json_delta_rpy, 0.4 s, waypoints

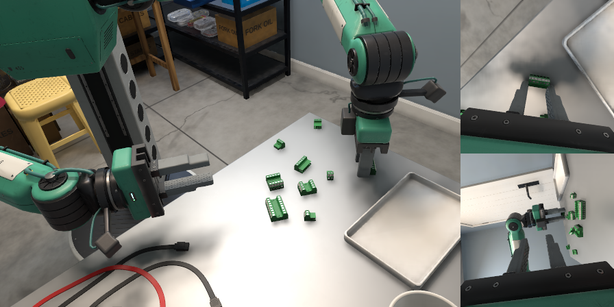R 550 424 114, -19 98 0, -1 0 -100, 29. L 455 696 14, -1 0 -100, 99 -17 -1, 29. Camera 939 515 473, -76 -9 -64, -2 99 -12

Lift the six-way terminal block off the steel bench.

{"right": {"position": {"x": -0.3, "y": 0.2, "z": 0.1}}, "left": {"position": {"x": 1.4, "y": -3.1, "z": 18.1}, "rotation": {"roll": -0.1, "pitch": 0.0, "yaw": 3.5}, "grip": 0.00}}
